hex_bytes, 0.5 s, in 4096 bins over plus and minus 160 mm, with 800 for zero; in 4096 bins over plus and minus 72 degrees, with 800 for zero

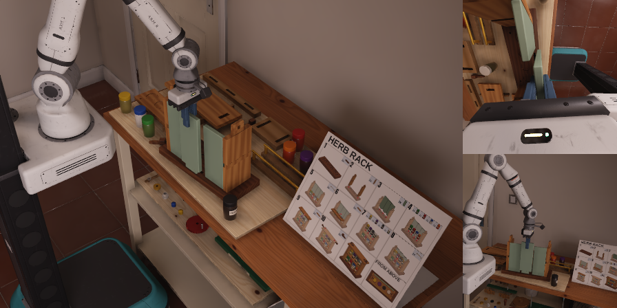R -122 1071 1417, 0 100 0, -72 0 -70, 14. Base. Camera 1310, 0 65 76, 100 0 0

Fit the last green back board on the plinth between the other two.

80475680F80080080FFFF800800800
